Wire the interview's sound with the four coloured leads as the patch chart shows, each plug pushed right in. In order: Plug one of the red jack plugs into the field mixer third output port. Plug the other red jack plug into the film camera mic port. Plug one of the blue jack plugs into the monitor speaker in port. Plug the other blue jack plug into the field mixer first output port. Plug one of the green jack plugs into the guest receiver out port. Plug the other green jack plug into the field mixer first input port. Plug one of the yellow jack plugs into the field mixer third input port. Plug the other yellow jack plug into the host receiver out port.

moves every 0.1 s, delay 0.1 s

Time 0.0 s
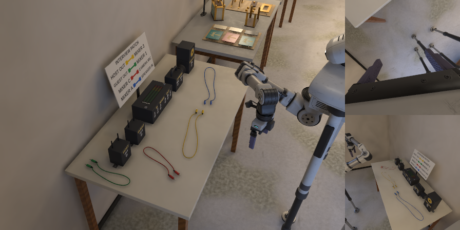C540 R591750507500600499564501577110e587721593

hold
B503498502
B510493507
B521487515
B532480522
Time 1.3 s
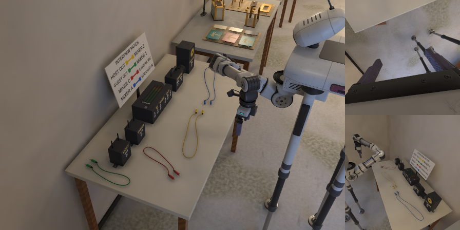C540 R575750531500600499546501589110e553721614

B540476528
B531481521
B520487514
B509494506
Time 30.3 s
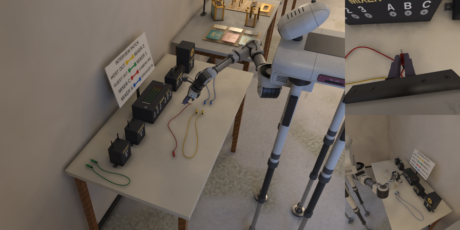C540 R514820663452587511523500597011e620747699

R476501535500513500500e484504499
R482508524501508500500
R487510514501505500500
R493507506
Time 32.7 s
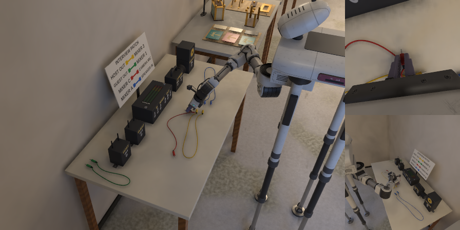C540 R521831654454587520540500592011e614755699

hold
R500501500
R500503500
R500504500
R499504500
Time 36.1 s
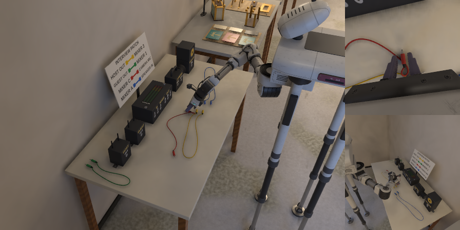C540 R521830654453587517534500594026e616755699

R500508500500499500500
R500505500
R500503500
hold
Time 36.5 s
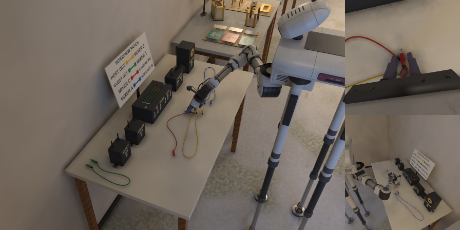C540 R521832654453587517533500594026e616757699

hold
R500500500500500500474
hold
hold
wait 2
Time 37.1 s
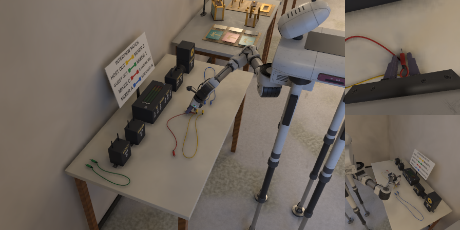C540 R521833654453587517533500594016e616757699

hold
hold
hold
R500490500
R499481502
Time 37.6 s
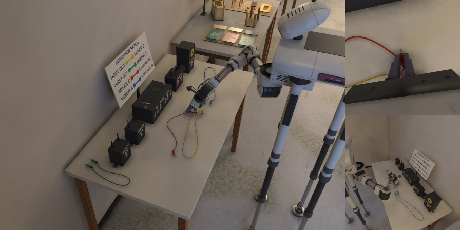C540 R521832654453587517533500594011e616757699

R494475511500501500500
R487476521500502500500
R479480534500503500500
R474485541500504501500
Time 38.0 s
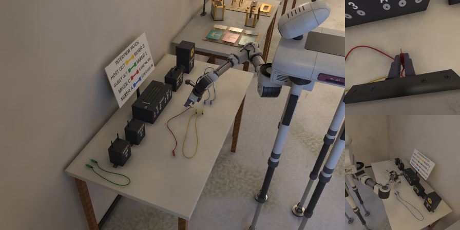C540 R518823659454587518535500594011e617751699

R473493541e496496499
R475500534500502500500e491499499
R480506524500502500500e490503499
R486508514
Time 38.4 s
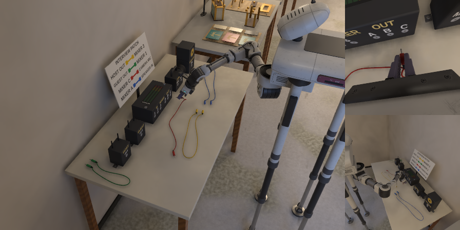C540 R507821675454587519539500592011e616750699

R493507507
hold
hold
hold
hold
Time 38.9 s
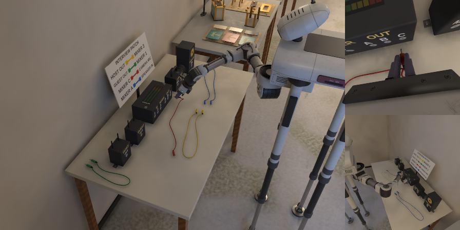C540 R504823677454587520539500592011e613751699

R512501489
R524502478
R532504466e513501501
R532507460e508502501
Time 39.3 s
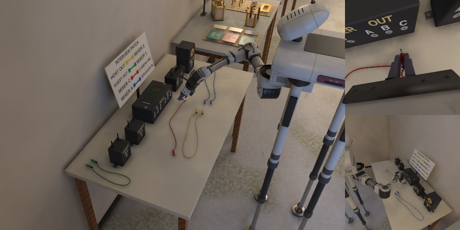C540 R510823672454586520539500592011e616752699

R528510459e501505500
R522514466
R514516477
R508515487
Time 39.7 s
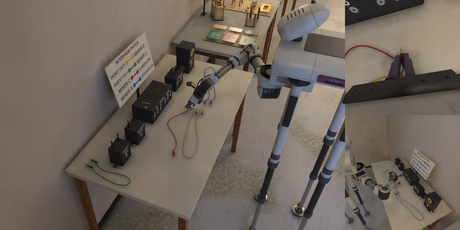C540 R521828657454586520539500592011e618754699

R503510494
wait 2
R500500500
hold
R500502500
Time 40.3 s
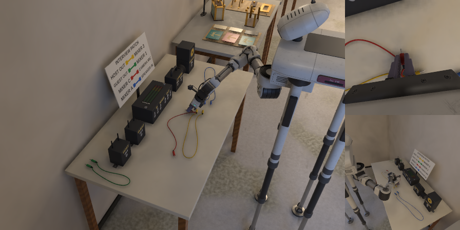C540 R522831654454587520539500592011e617757699

R500503500
R500504500
R500504500
R500504500
